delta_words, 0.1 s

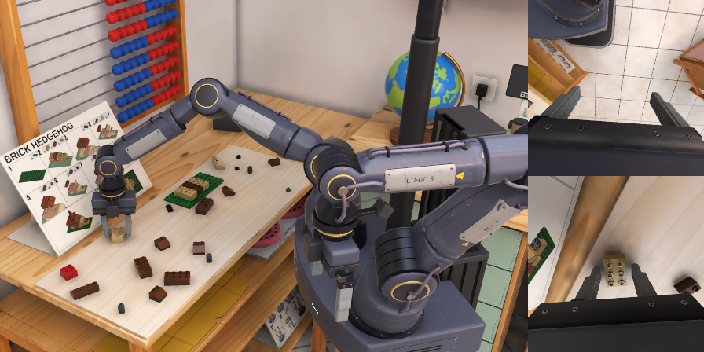R -387 992 1400, 0 100 0, 99 0 10, 47. L 118 683 805, 0 100 0, 26 0 -97, 110. Base. Camera 1021, 1 50 87, 100 -1 0

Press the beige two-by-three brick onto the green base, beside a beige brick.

R down 2 tipaway 0 close 40 L right 0 tipaway 0 B500500500
